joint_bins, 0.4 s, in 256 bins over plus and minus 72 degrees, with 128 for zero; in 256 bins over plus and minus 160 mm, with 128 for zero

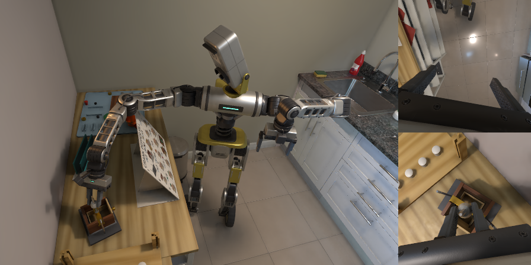R joints 98 61 -108 61 -83 56 5, 584 -512 138, 43 -5 -90, -11 -99 0, 28. L joints 132 45 -101 108 -56 99 -117, 364 174 344, 0 0 -100, 0 100 0, 110. Torso joints 475. Base. Camera 1122 -109 1047, -75 -2 -66, -10 99 8

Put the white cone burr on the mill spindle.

120 127 128 126 129 120 127 0 128 128 128 128 128 128 128 255 128 128 128 128
